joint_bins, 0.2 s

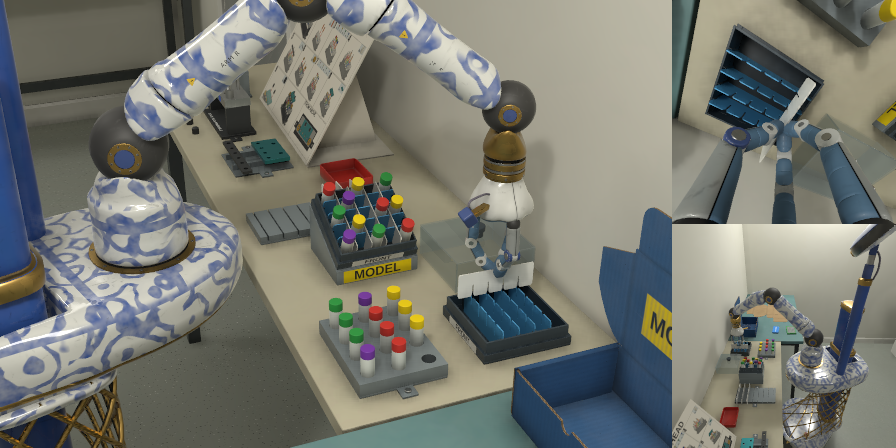R joints 33 43 -9 84 6 54 -116, 472 -340 88, -2 -1 -100, 30 95 -2, 0, tips 0 -8 146, 5 4 146, -6 4 146. Torso joints 525. Base. Camera -450 -1193 818, 52 71 -47, 80 -60 -2

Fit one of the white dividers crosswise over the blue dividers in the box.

128 132 129 128 128 124 128 17 128 128 128 128 128 128 128 128 128 128 128 128 128
